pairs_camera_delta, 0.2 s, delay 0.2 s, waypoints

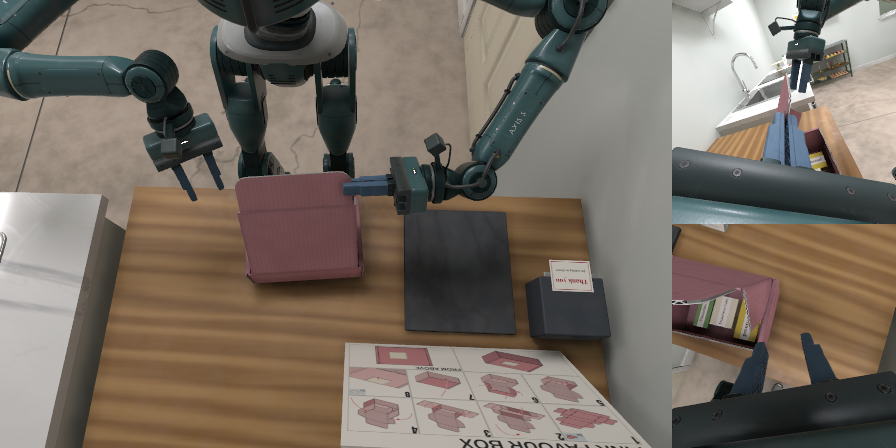R -233 -65 791, 18 73 66, -88 42 -22, 40. L 23 -62 746, -100 5 0, -3 -60 80, 2. Base. Camera 920, -3 -32 -95

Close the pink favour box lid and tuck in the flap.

R: position x=-29 y=-6 z=-10 rotation rx=+4.2 ry=-10.1 rz=-11.4 grip=+1 | L: position x=+0 y=-5 z=+13 rotation rx=-15.5 ry=+0.8 rz=+0.1 grip=+2 | base forward=+0 left=+0 turn_left=+0.0
